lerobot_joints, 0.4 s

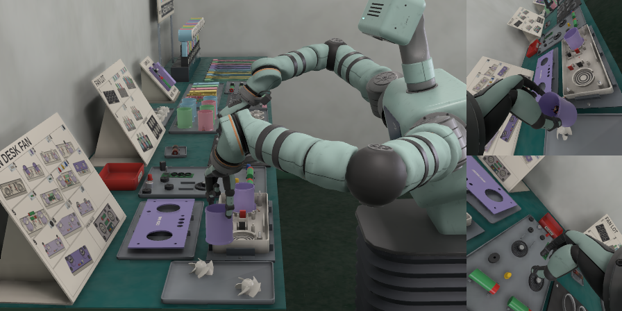R joints 85 95 -65 125 -131 75 -141, 522 -292 132, 0 0 -100, 100 0 0, 15, tips 13 20 104, 13 59 105, 5 37 62. L joints 79 84 -55 113 119 -65 11, 522 212 131, 0 0 -100, -58 81 0, 35, tips 13 -7 104, 12 -70 105, 5 -38 52. Torso joints 150. Base. Camera 441 1458 618, 4 -96 -29, -100 -4 -1
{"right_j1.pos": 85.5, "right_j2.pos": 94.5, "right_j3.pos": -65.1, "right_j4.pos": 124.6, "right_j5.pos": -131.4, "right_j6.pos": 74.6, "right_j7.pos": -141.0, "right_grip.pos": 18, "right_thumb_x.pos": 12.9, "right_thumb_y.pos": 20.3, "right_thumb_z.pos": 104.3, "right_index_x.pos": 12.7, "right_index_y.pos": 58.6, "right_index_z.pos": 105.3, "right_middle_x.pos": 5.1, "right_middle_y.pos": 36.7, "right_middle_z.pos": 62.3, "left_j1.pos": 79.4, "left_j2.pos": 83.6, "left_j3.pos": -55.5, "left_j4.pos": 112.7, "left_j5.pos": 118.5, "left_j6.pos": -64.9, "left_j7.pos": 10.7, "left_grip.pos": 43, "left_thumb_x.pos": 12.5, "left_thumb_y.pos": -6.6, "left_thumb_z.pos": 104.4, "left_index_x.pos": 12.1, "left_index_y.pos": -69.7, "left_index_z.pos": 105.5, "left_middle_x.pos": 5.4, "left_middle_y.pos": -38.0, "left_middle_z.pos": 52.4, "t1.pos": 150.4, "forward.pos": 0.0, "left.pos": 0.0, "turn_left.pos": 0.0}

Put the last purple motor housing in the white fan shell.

{"right_j1.pos": 85.4, "right_j2.pos": 94.5, "right_j3.pos": -65.1, "right_j4.pos": 124.6, "right_j5.pos": -131.3, "right_j6.pos": 74.6, "right_j7.pos": -141.0, "right_grip.pos": 19, "right_thumb_x.pos": 13.1, "right_thumb_y.pos": 20.0, "right_thumb_z.pos": 104.4, "right_index_x.pos": 12.8, "right_index_y.pos": 58.8, "right_index_z.pos": 105.1, "right_middle_x.pos": 5.0, "right_middle_y.pos": 36.8, "right_middle_z.pos": 61.7, "left_j1.pos": 80.4, "left_j2.pos": 72.9, "left_j3.pos": -52.8, "left_j4.pos": 104.1, "left_j5.pos": 137.8, "left_j6.pos": -80.0, "left_j7.pos": -16.8, "left_grip.pos": 24, "left_thumb_x.pos": 12.8, "left_thumb_y.pos": -18.2, "left_thumb_z.pos": 103.5, "left_index_x.pos": 13.1, "left_index_y.pos": -57.9, "left_index_z.pos": 104.5, "left_middle_x.pos": 5.4, "left_middle_y.pos": -38.0, "left_middle_z.pos": 52.3, "t1.pos": 150.4, "forward.pos": 0.0, "left.pos": 0.0, "turn_left.pos": 0.0}
